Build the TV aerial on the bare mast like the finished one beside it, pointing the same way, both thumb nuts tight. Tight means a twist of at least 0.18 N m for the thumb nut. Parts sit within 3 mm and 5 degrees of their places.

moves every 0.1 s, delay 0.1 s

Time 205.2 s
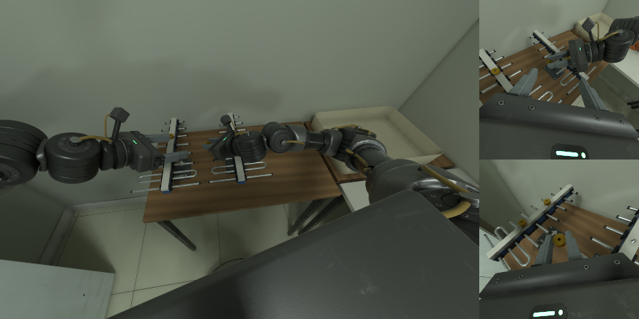C552 R469618361426548547554500584024e586594337 L454591332559553561573500431080e361577266 E480553

R531498543500488501500
R532499540500491501500
R533504537500495500500
R528509530
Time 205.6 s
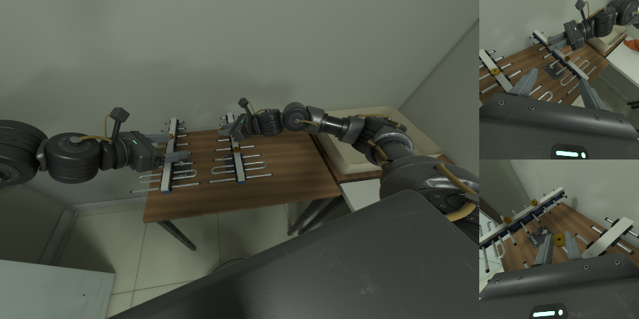C552 R481618379419547534538500592024e598586336 L454591332559553561573500431080e362577266 E480553

R519515519
R509515509
R503510503
R500502500
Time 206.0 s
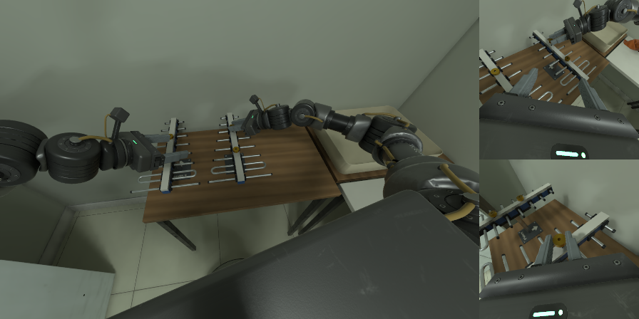C552 R490623388418547532537500593024e601585334 L454591332558553561573500431080e361577266 E479553

hold
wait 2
R500500500
hold
R500502500
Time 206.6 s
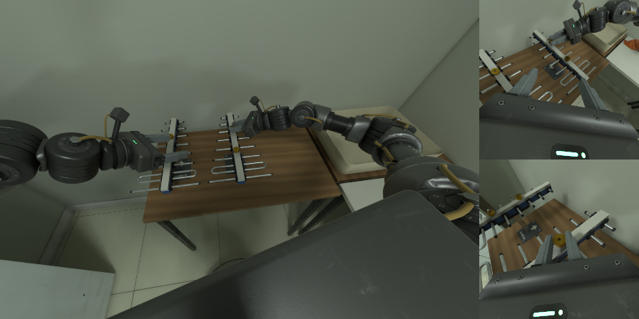C552 R490624388418547533537500593024e601585334 L454591332559553561573500431080e361577266 E479553

R500504500
R500506499
R500506499
R500505499500500500500
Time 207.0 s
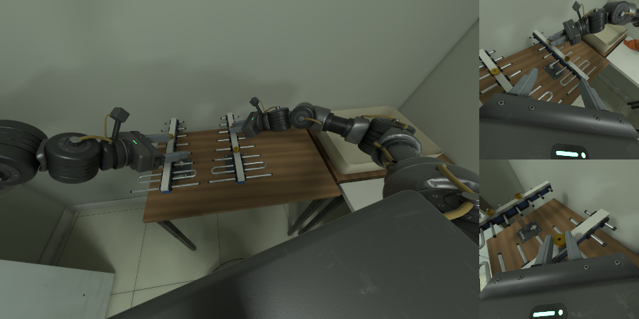C552 R490625388418547533537500593024e601586334 L454591332559553561573500431080e361577266 E479553

R500500500500500500500
hold
hold
hold
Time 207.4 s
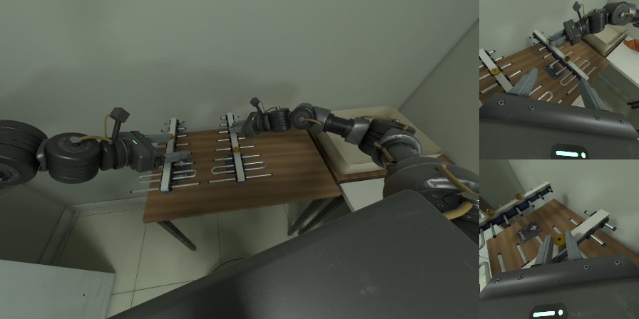C552 R490625388418546533537500593024e601586333 L454591332559553561573500431080e361577265 E479553

hold
hold
R500500499
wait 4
R500499500
R500498500
hold
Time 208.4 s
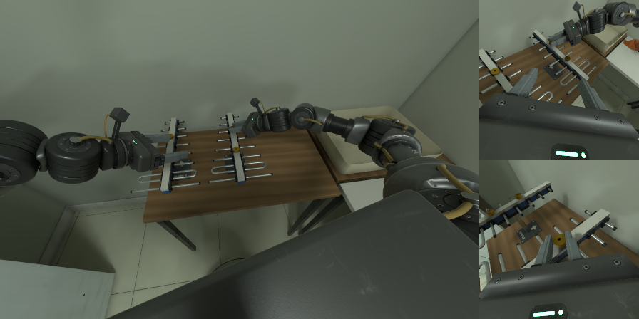C552 R490625388418547533537500593024e601586334 L454591332559553561573500431080e361577266 E479553

hold
hold
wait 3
R500502500
R500504500
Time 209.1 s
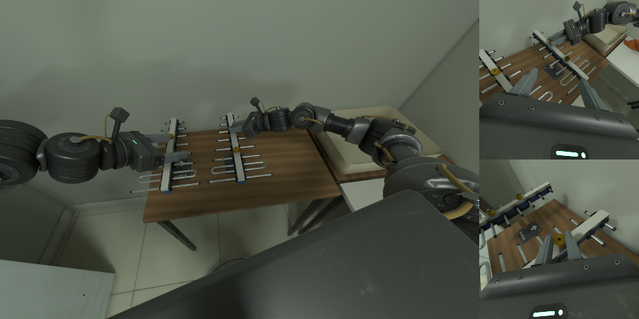C552 R490624388418547533537500593024e601586334 L454591332559553561573500431080e361577266 E479553

R500505499
R500506499499500499500
R500500500499500499500
hold
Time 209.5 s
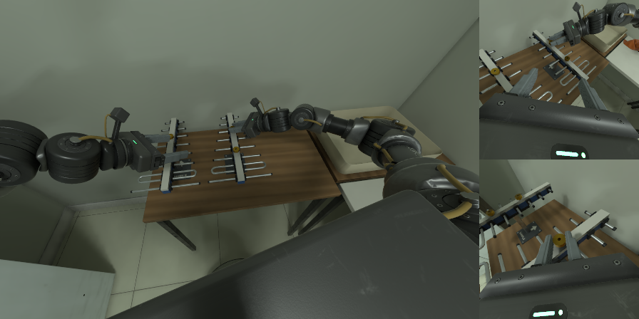C552 R490625388418546533537500593024e601587334 L454591332558553561573500431080e361577266 E479553

hold
hold
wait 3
R500500499
hold
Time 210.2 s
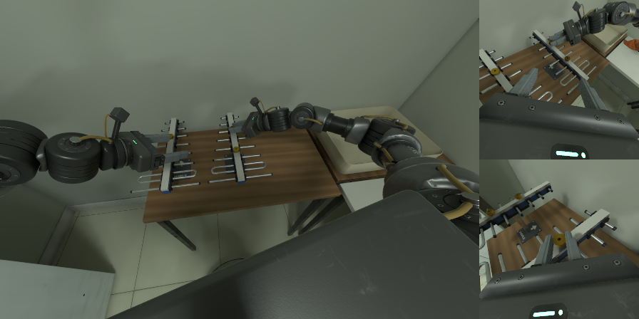C552 R490625388418547533537500593024e601586334 L454591332559553561573500431080e361577266 E479553

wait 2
R500500500
R500501500
R500503500
R500504500
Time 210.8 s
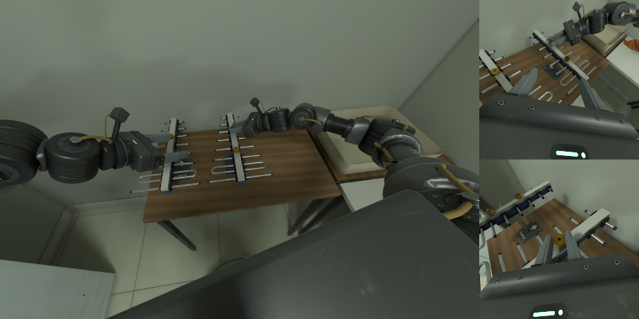C552 R490625388418547533537500593024e601586334 L454591332559553561573500431080e361577266 E479553

hold
hold
R499500501
R499501501
R499502501
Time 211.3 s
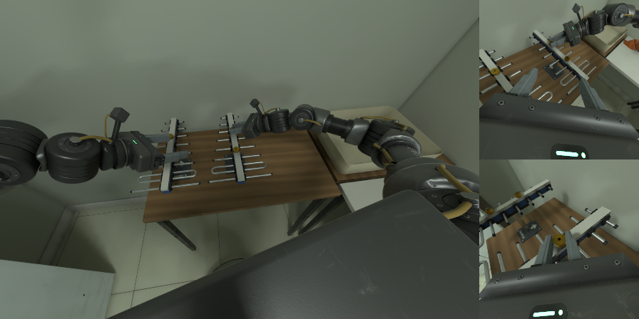C552 R490626388418547533537500593024e601587334 L454591332558553561573500431080e361577266 E479553

R500503501
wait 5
R500503500
R499503500
R498503501
R499503501
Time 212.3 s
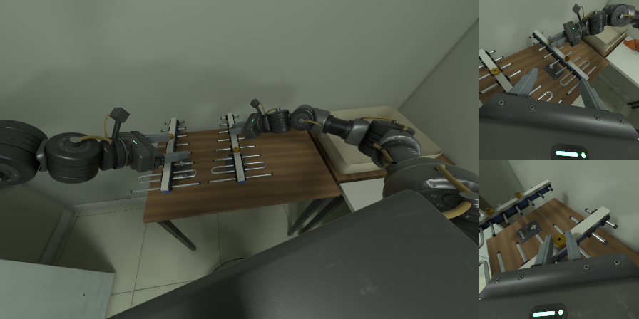C552 R490626388418546533537500593024e601587333 L454591332559553561573500431080e361577266 E479553

R499503502
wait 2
R500503503
R501503502
R501503502500500499500
hold
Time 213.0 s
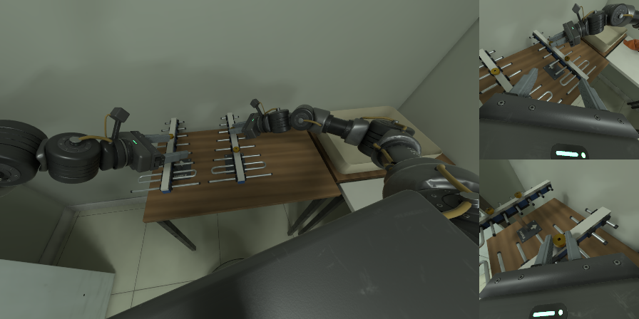C552 R490626388418546533537500593024e601587334 L454591332559553562573500431080e361577266 E479553

R501503501
R502503500
R501503500
R501503499
R500503499
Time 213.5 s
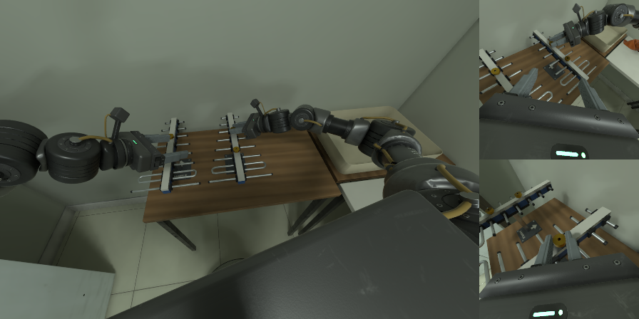C552 R490626388418546533537500593024e601587333 L454591332559553561573500431080e362577266 E479553

R500503498
R499504498
hold
R498503498
R498503499
R497503499
hold
R497503501
hold
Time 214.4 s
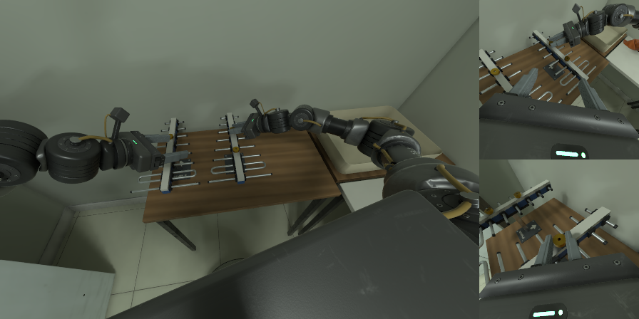C552 R490626388418547533537500593024e601587334 L454591332558553561573500431080e361577266 E479553

R497503502
hold
R497503503
R498503504
R499503504
R500503503
